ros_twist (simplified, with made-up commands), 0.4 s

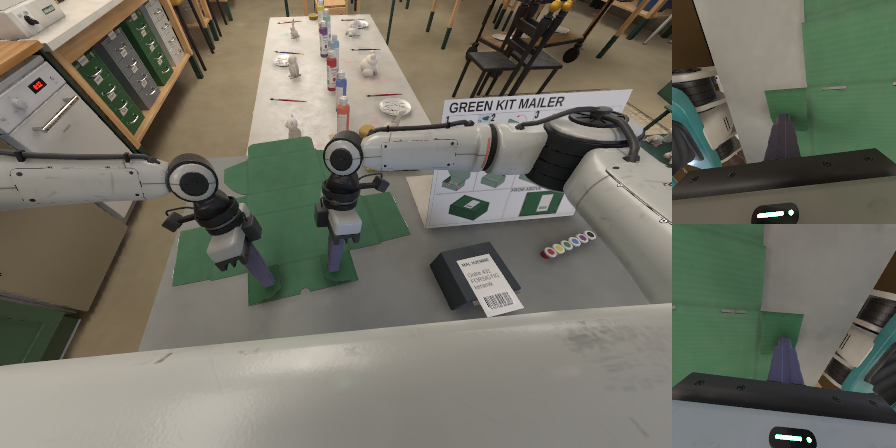R 340 -17 29, -36 12 -93, -93 -17 34, 0. L 318 130 29, -31 -21 -92, 93 11 -34, 0. Base. Head -5 57. Camera 139 -6 513, 54 -5 -84, -9 -100 0

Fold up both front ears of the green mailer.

right_twist: {linear: {x: 0.009, y: 0.002, z: 0.041}, angular: {x: -0.03, y: -0.12, z: 0.00}}
right_gripper: {position: 0.000}
left_twist: {linear: {x: 0.003, y: -0.002, z: 0.018}, angular: {x: 0.01, y: -0.05, z: 0.00}}
left_gripper: {position: 0.000}
cmd_vel: {linear: {x: 0.000, y: 0.000}, angular: {z: 0.000}}
head: {pan: 0.00, tilt: 0.00}
